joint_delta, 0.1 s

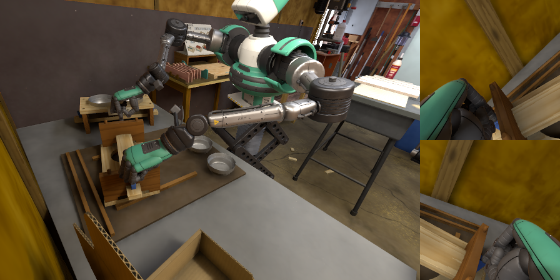R joints 107 15 -114 85 45 -56 99, 632 30 122, 25 11 -96, 97 -6 25, 0, tips 21 44 81, 18 46 124, 6 44 74, -10 40 66, -22 39 60. L joints 96 66 -102 88 65 -27 39, 643 345 116, 26 -12 -96, -97 2 -26, 0, tips 21 -44 80, 17 -48 125, 6 -43 74, -10 -40 66, -22 -39 60. Torso joints 240. Base. Camera 680 763 502, -43 -72 -53, -89 45 11

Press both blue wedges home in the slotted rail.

R483487492477504509492500t500501499i500501500m500500500r500500500l500500500 L490486493481510506492500t500499501i500499500m500500500r500500500l500500500 T499 B500500500
